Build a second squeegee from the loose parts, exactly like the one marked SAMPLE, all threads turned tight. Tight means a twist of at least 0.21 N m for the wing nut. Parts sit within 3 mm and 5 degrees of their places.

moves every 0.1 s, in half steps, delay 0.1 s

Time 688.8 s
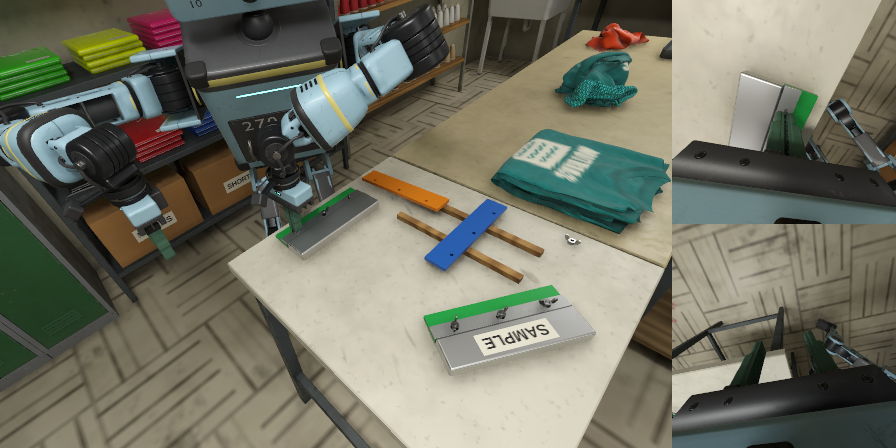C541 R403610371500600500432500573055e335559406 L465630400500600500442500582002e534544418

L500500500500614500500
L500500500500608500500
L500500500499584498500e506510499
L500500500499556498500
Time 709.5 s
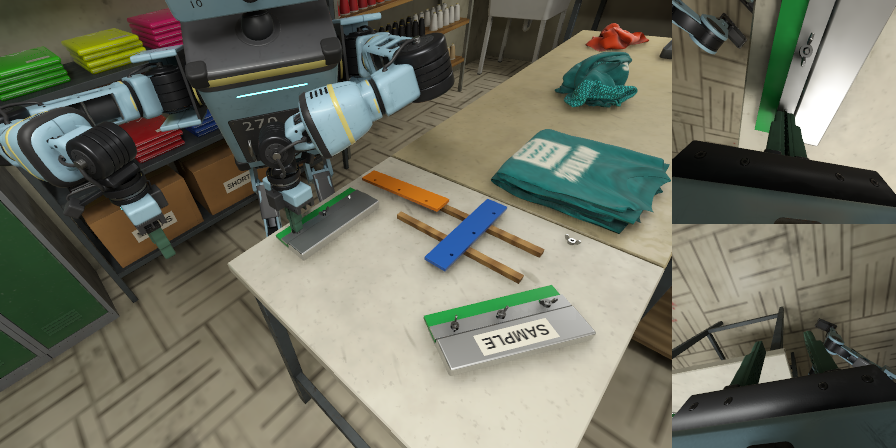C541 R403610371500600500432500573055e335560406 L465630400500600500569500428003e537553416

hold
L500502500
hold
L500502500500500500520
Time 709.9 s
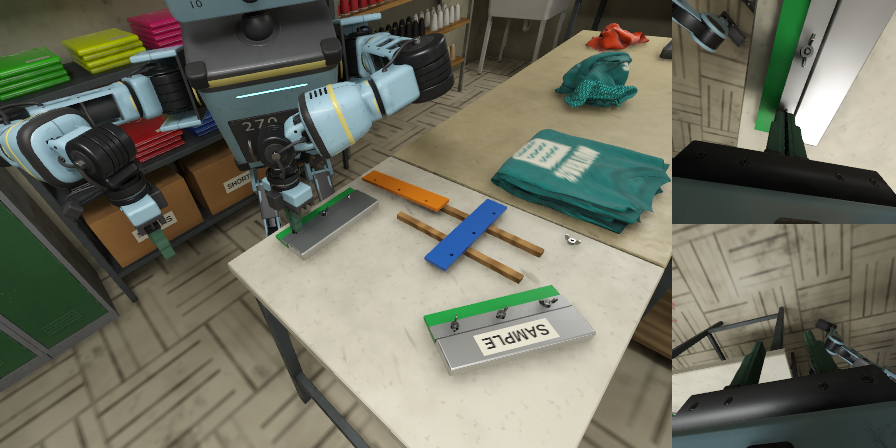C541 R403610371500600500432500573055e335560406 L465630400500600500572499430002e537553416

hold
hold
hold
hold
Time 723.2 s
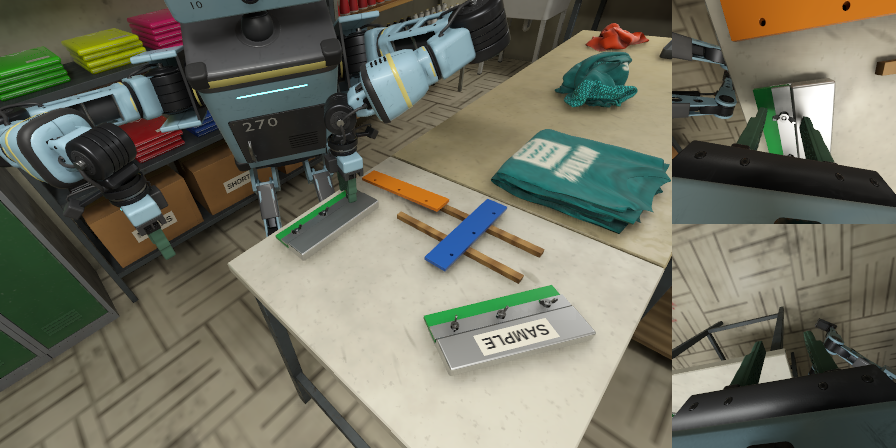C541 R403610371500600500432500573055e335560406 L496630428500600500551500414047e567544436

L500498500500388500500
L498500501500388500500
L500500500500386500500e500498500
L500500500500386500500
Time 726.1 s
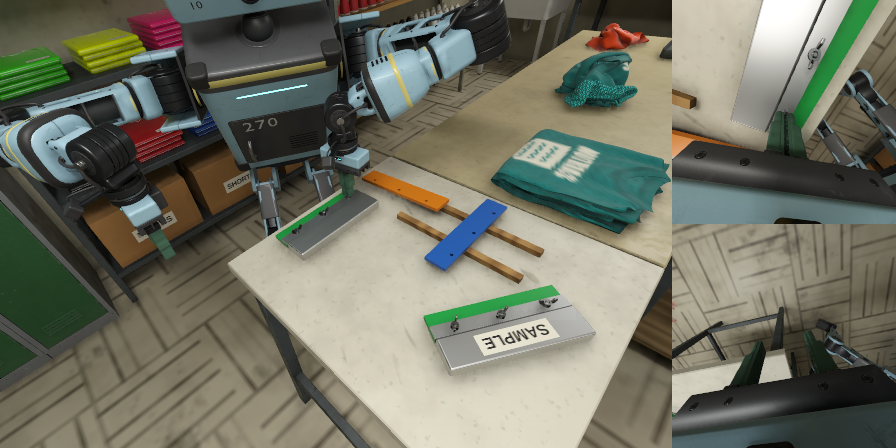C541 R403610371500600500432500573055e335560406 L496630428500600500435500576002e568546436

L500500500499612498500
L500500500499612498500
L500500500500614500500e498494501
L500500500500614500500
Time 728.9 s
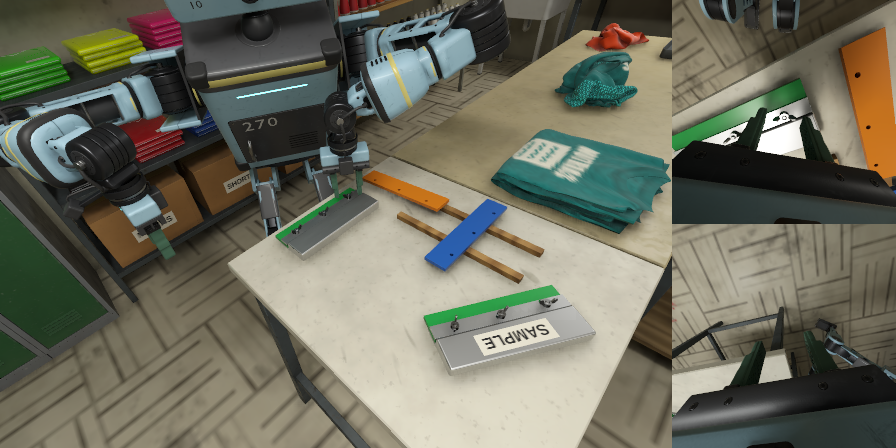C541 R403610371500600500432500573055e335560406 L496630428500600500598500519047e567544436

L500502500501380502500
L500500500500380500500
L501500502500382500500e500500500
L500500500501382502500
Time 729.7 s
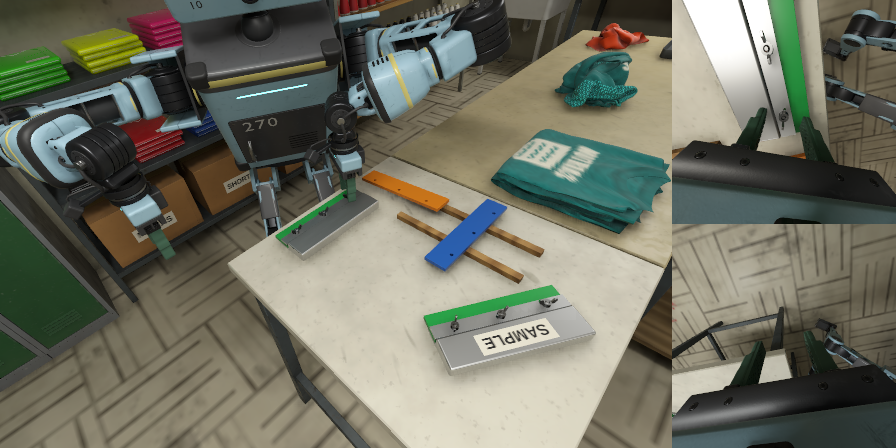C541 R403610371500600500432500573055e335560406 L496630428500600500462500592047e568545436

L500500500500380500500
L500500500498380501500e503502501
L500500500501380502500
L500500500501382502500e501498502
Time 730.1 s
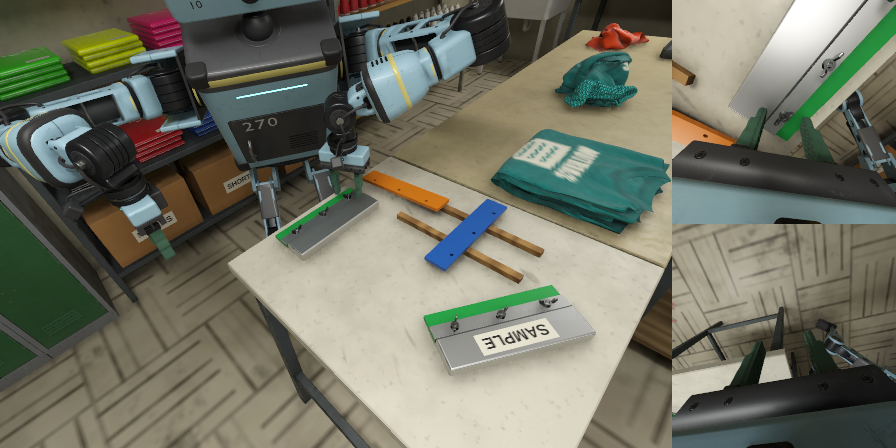C541 R403610371500600500432500573055e335560406 L496630428500600500404501528047e567546436

L500500500500380500500
L498500501500380500500
L500500500501380502500e503504501
L500500500501382502500
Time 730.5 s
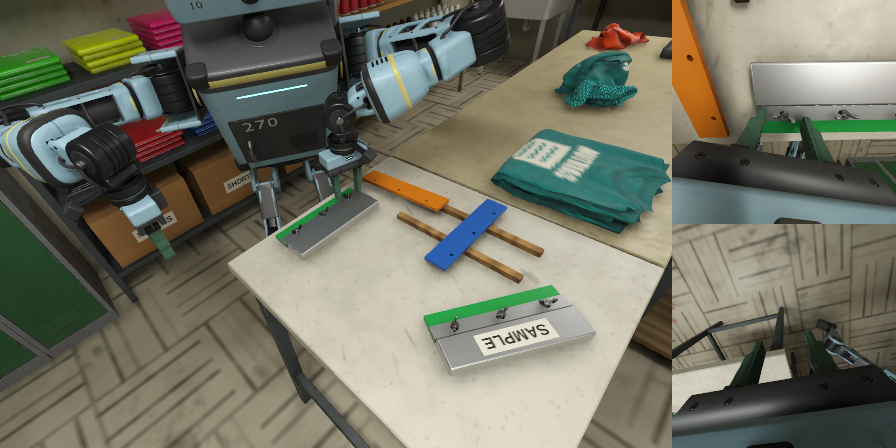C541 R403610371500600500432500573055e335560406 L496630428500600500424500435047e568546436

L500500500500390500460e500496500
L500500500500432500460
L500500500500474500460
L500500500500496500472
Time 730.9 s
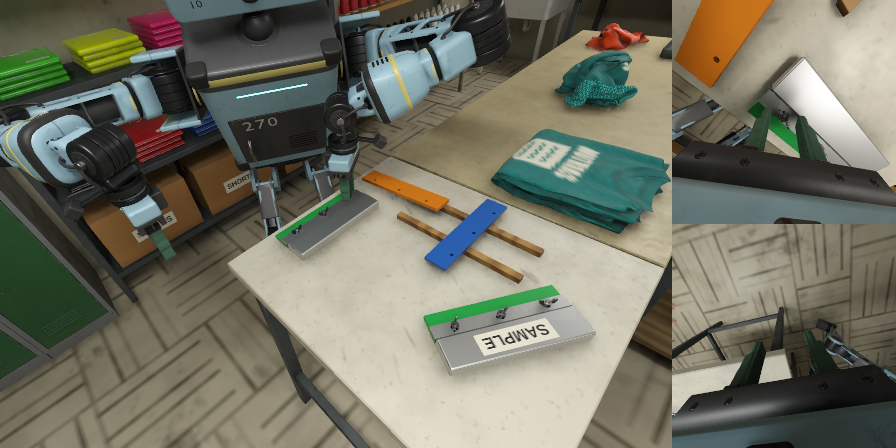C541 R403610371500600500432500573055e335560406 L496630428500600500478500403021e568546436

hold
hold
hold
hold
L500500500500548500500
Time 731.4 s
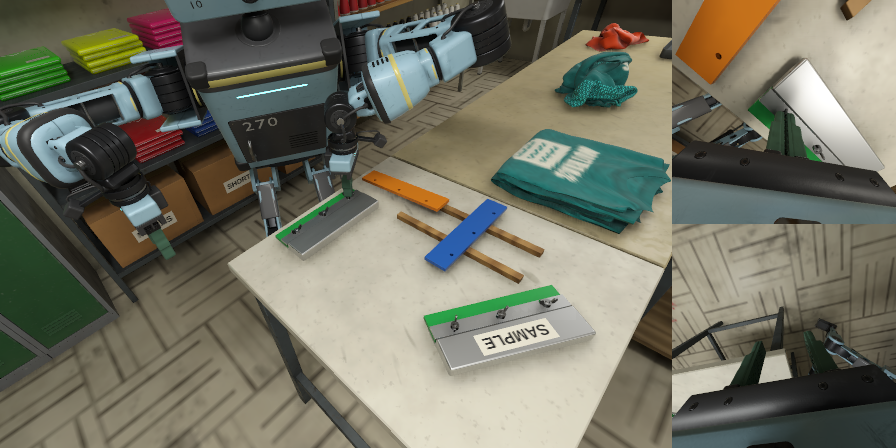C541 R403610371500600500432500573055e335560406 L496630428500600500478500402002e568546436

L500500500500598500500
L500500500500618500500e497498499
L500500500500618500500
L500500500499620498500e497492499
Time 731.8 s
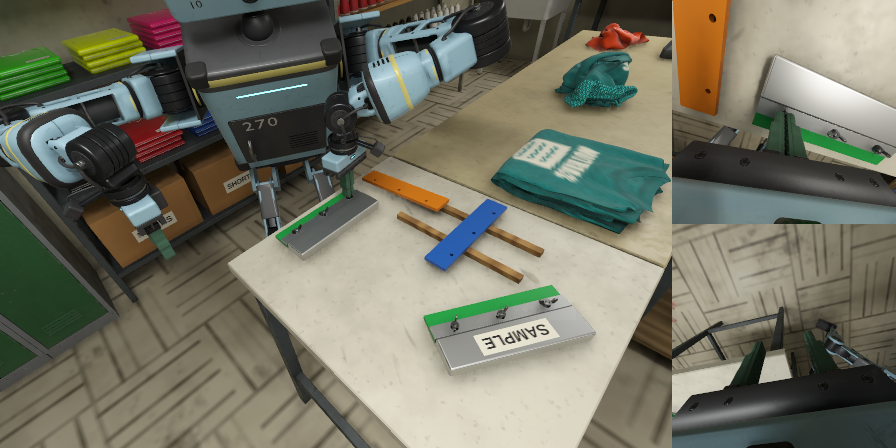C541 R403610371500600500432500573055e335560406 L496630428500600500429500430002e568546436

L500500500499618498500
L500500500500618500500e500498500
L500500500500620500500
L500500500500618500500e500496500
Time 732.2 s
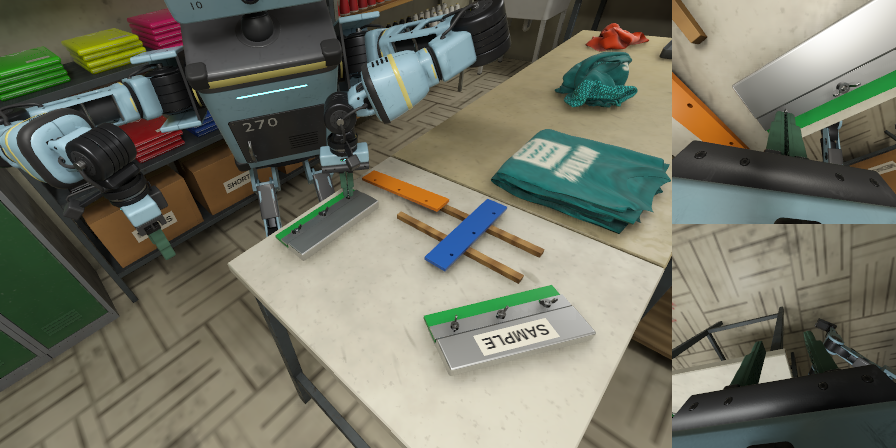C541 R403610371500600500432500573055e335560406 L496630428500600500401500510002e568546436

L500500500499618498500
L500500500497620499500e498492501
L500500500500620500500
L500498500500620500500
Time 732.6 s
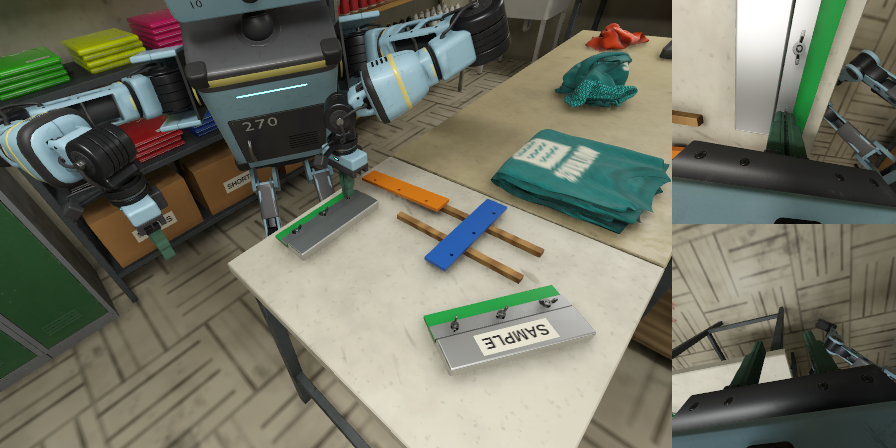C541 R403610371500600500432500573055e335560406 L496630428500600500455500589002e567545436

L500498500500618500500e498494501
L500498500499618498500
L500498500499618498500
L500498500500620500500e500500500
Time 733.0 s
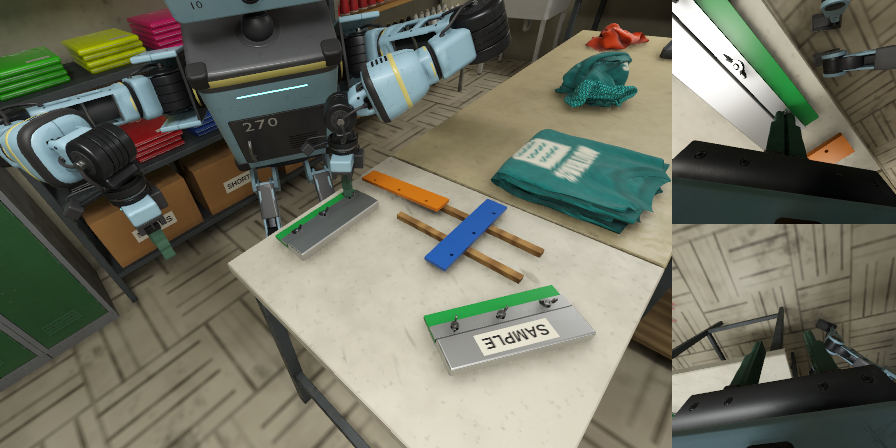C541 R403610371500600500432500573055e335560406 L496630428500600500539500592002e567545436

L500498500500620500500
L500498500498620501500e499492503
L500498500498618501500
L500498500499618498500
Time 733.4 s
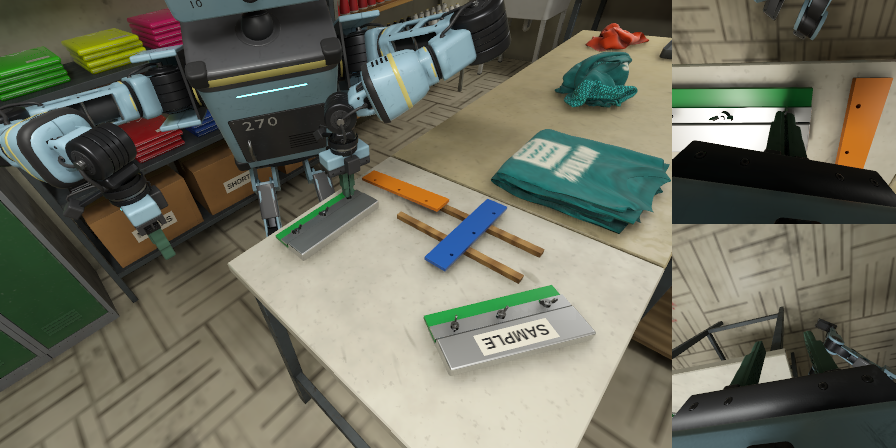C541 R403610371500600500432500573055e335560406 L496630428500600500596500527002e567544436

L500498500499618498500e497494499
L500498500500620500500
L500498500500620500500
L500498500498620501500e501500502
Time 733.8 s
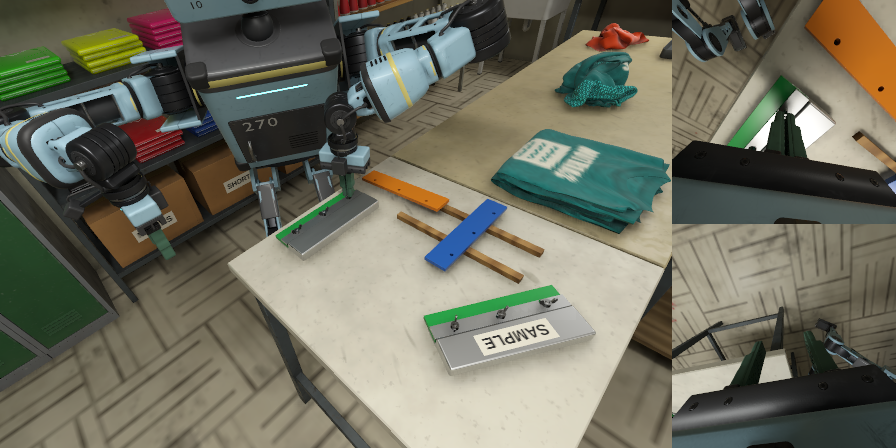C541 R403610371500600500432500573055e335560406 L497630428500600500582500443002e567544436

L498498501500610500514
L498498501500570500500
L500498500500526500500
hold
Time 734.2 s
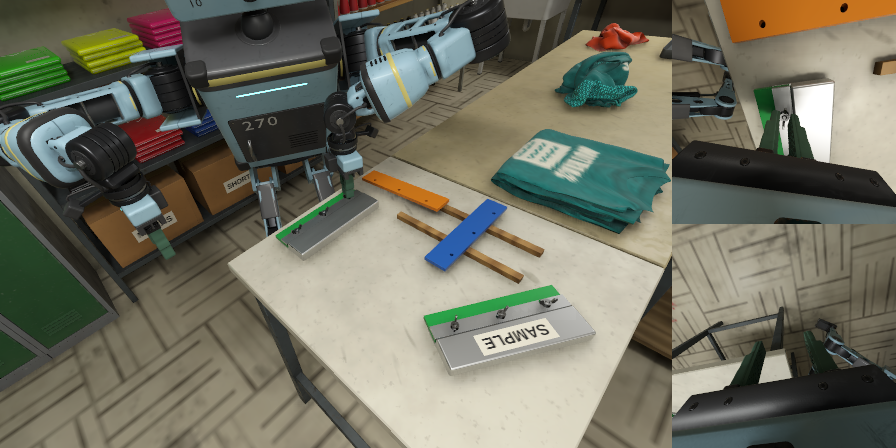C541 R403610371500600500432500573055e335559406 L496630428500600500532500405016e567544435

L500500500500492500531
L500500500500450500500e500498500
L500500500500406500500
L500500500500386500500e500498500
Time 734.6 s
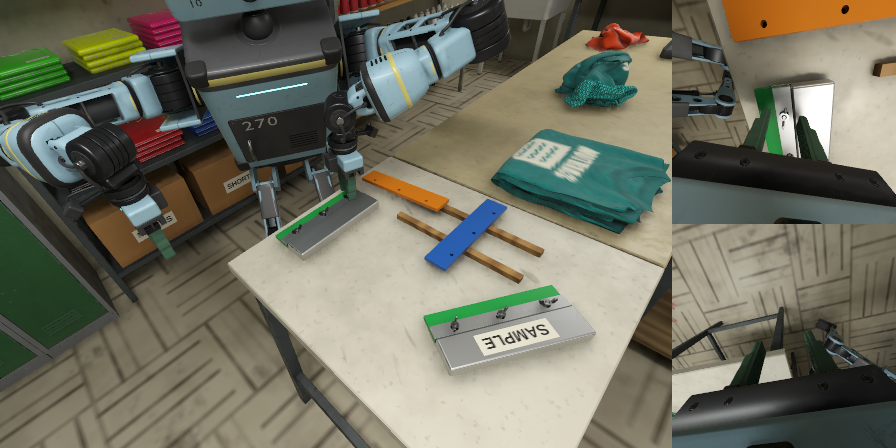C541 R403610371500600500432500573055e335559406 L496630428500600500553500415047e567544435

L500502500501380502500
L500500500500380500500e503498501
L500500500500382500500
L500500500500380500500e500498500
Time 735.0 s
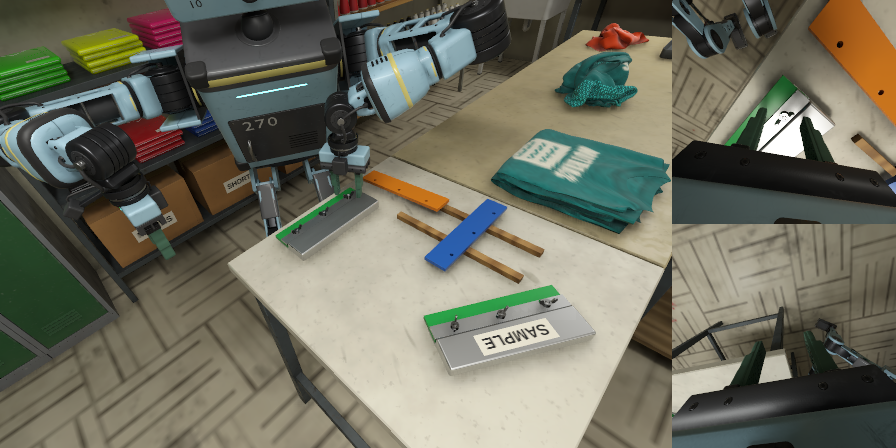C541 R403610371500600500432500573055e335560406 L497630428500600500597500476047e567544436

L500500500500380500500
L500500500500380500500e500498500
L500500500500382500500
L500500500500380500500e500498500
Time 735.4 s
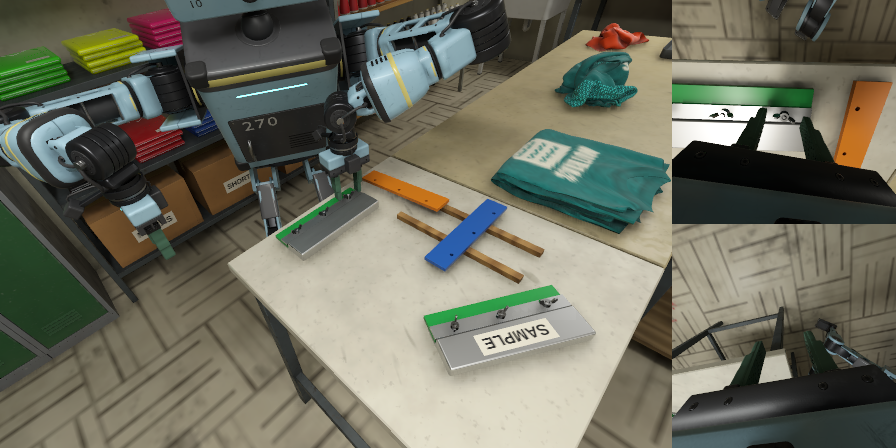C541 R403610371500600500432500573055e335560406 L496630428500600500580500560047e567544436

L500500500500380500500
L500500500500382500500
L500500500501382502500e501500502
L500500500501380502500
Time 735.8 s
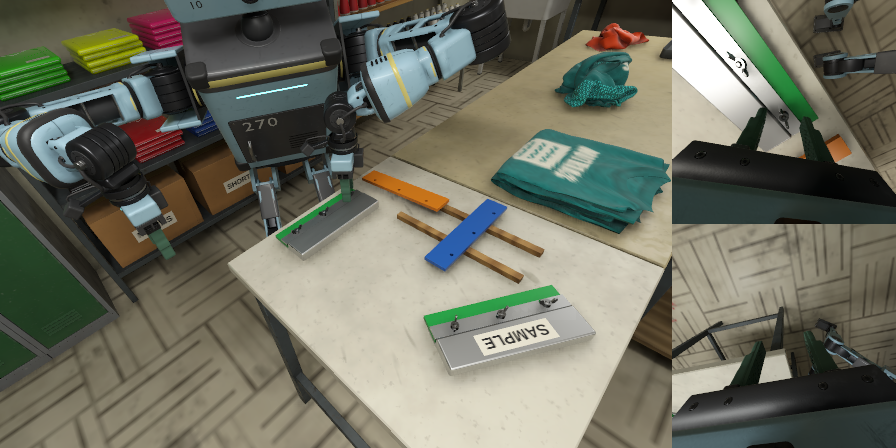C541 R403610371500600500432500573055e335560406 L496630428501600500504500600047e567545436

L500500500500380500500
L500500500500382500500e499504498
L500500500500380500500
L500500500500380500500e500498500
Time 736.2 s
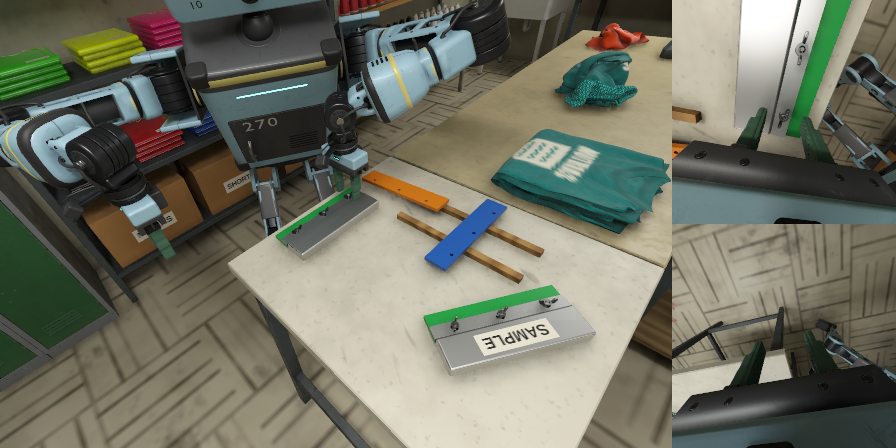C541 R403610371500600500432500573055e335560406 L496630428500600500425500566047e567545436

L500502500501380502500
L500500500501382502500e501500502
L500500500500380500500
L500500500500380500500
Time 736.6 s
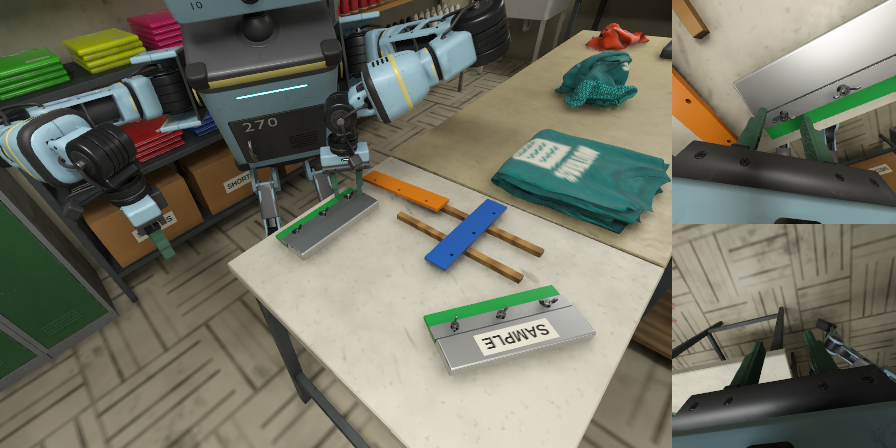C541 R403610371500600500432500573055e335560406 L496630428500600500401500484047e568546436

L500500500500382500500e500500500
L500500500500382500500
L498500501500388500460
L500500500498430501460
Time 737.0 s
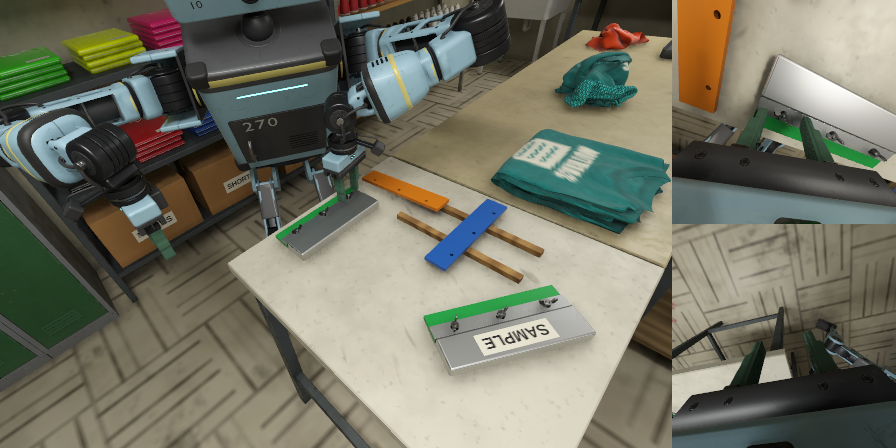C541 R403610371500600500432500573055e335560406 L496630428501600500459501409047e568547435

L500500500498474501460
L501500502500496500467
L500500500
hold
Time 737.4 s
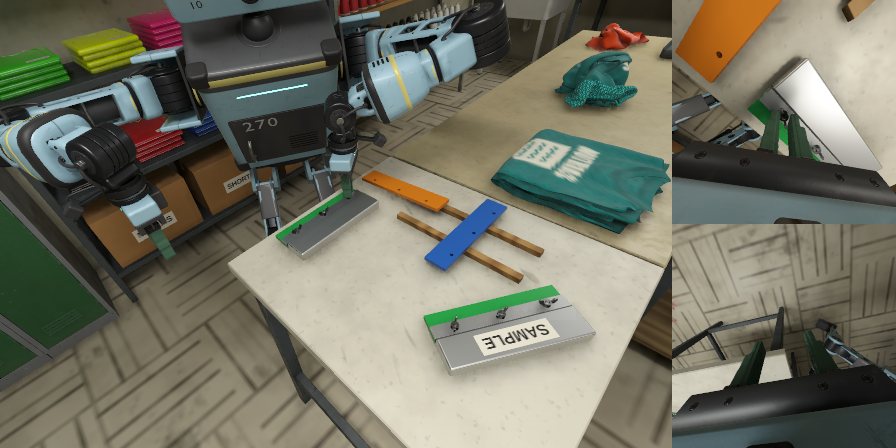C541 R403610371500600500432500573055e335560406 L496630428500600500480500402006e568547436

hold
hold
L500500500500548500500e498490501
L500500500500598500500
L500500500500618500500
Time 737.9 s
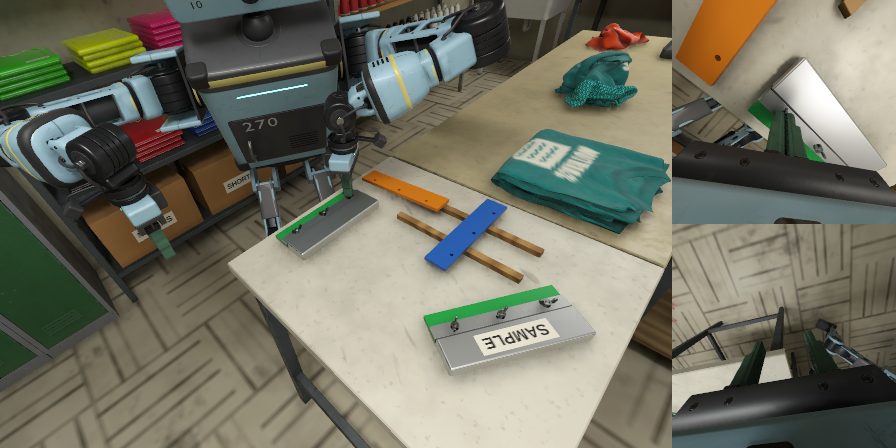C541 R403610371500600500432500573055e335560406 L496630428500600500457500410002e568546436

L500500500500620500500e497498499
L500500500500620500500
L500500500500620500500e496492500
L500500500499620498500
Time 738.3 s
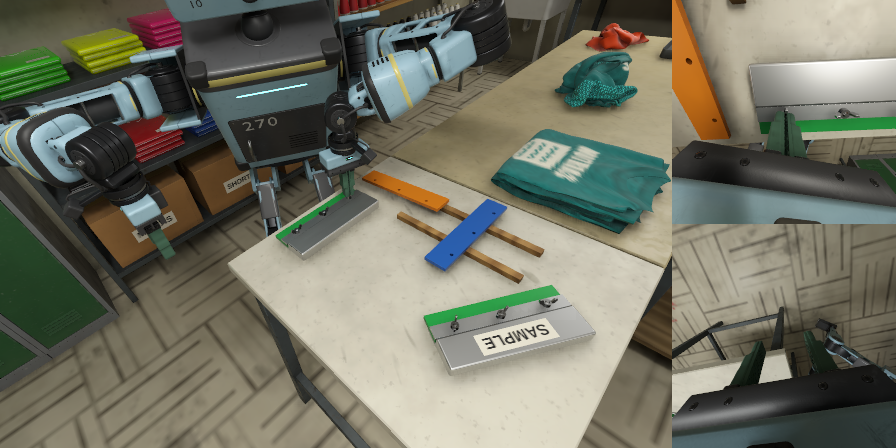C541 R403610371500600500432500573055e335560406 L497630428500600500403500476002e568545436

L500500500499620498500
L500500500500620500500e500498500
L500500500500620500500
L499500498499618498500
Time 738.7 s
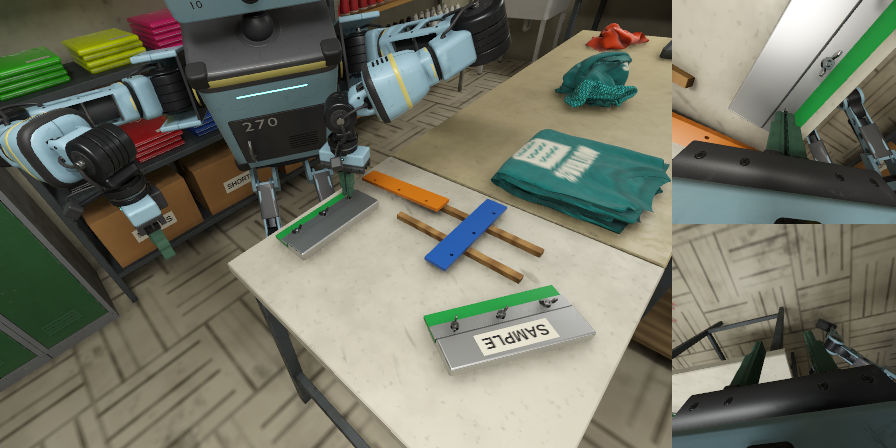C541 R403610371500600500432500573055e335560406 L497630428500600500414500552002e568545436

L500500500500618500500e497498499
L500500500500620500500
L500500500500620500500e498494501
L500500500500620500500
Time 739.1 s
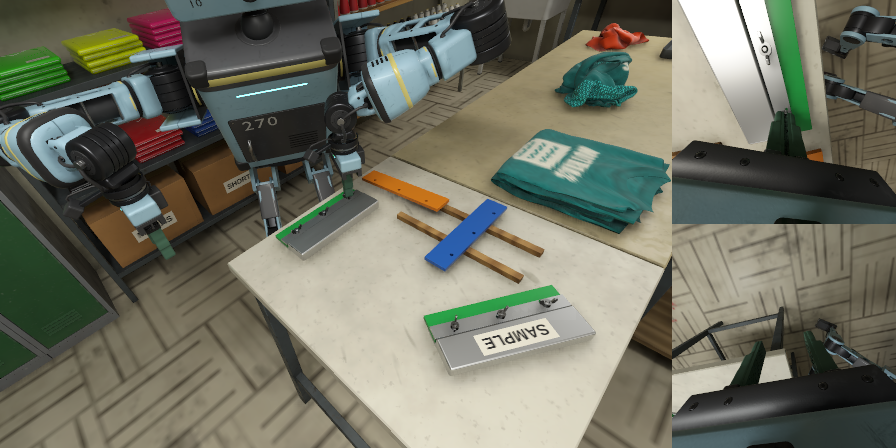C541 R403610371500600500432500573055e335560406 L497630428500600500497500600002e567545436

L500500500497618499500
L500500500497620499500e497496499
L500500500499620498500
L500500500499618498500
